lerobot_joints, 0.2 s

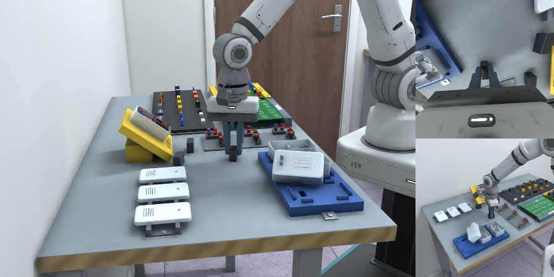R joints 22 22 114 0 45 -59, 495 -178 846, 0 0 -100, 60 -80 0, 16. Torso joints 377. Camera 1133 454 1200, -62 -70 -34, -74 67 -3
{"j1.pos": 22.2, "j2.pos": 21.6, "j3.pos": 113.6, "j4.pos": -0.2, "j5.pos": 44.9, "j6.pos": -58.6, "grip.pos": 15, "t1.pos": 377.5}

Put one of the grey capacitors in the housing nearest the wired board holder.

{"j1.pos": 22.1, "j2.pos": 20.6, "j3.pos": 113.0, "j4.pos": -0.2, "j5.pos": 46.4, "j6.pos": -58.4, "grip.pos": 9, "t1.pos": 377.5}
